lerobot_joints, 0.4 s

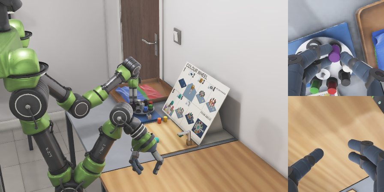R joints 12 8 142 -17 -108 -162, 446 -324 142, 9 0 -100, -77 64 -7, 40, tips 0 -29 145, 12 27 146, -12 28 147. L joints 14 35 84 -31 -91 -136, 657 421 71, 0 0 -100, 40 92 1, 11, tips 0 14 146, 12 -14 147, -12 -13 147. Torso joints 507. Base. Camera 15 -1468 972, 32 86 -40, 93 -36 -2
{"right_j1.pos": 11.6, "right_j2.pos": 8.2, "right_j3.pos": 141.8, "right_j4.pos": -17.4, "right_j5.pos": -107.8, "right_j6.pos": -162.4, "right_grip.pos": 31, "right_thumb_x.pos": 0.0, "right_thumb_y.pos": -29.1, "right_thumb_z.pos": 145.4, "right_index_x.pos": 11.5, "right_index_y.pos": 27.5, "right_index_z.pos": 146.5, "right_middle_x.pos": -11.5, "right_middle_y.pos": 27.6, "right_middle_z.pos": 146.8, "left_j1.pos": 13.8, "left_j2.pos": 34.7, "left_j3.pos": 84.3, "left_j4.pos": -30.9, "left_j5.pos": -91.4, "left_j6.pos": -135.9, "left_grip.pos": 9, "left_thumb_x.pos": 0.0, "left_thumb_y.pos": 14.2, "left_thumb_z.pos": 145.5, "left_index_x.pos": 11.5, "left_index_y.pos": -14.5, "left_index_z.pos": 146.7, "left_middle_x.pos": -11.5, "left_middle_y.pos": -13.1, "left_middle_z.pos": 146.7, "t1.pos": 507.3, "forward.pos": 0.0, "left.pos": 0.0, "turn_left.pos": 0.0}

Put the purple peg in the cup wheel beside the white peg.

{"right_j1.pos": 11.6, "right_j2.pos": 8.2, "right_j3.pos": 141.8, "right_j4.pos": -17.4, "right_j5.pos": -107.8, "right_j6.pos": -162.4, "right_grip.pos": 31, "right_thumb_x.pos": 0.0, "right_thumb_y.pos": -28.8, "right_thumb_z.pos": 145.4, "right_index_x.pos": 11.5, "right_index_y.pos": 26.9, "right_index_z.pos": 146.4, "right_middle_x.pos": -11.5, "right_middle_y.pos": 27.1, "right_middle_z.pos": 146.7, "left_j1.pos": 13.9, "left_j2.pos": 34.2, "left_j3.pos": 83.9, "left_j4.pos": -30.9, "left_j5.pos": -90.7, "left_j6.pos": -135.5, "left_grip.pos": 0, "left_thumb_x.pos": 0.0, "left_thumb_y.pos": 8.3, "left_thumb_z.pos": 143.6, "left_index_x.pos": 11.5, "left_index_y.pos": -10.3, "left_index_z.pos": 145.4, "left_middle_x.pos": -11.5, "left_middle_y.pos": -9.3, "left_middle_z.pos": 145.5, "t1.pos": 507.3, "forward.pos": 0.0, "left.pos": 0.1, "turn_left.pos": 0.0}
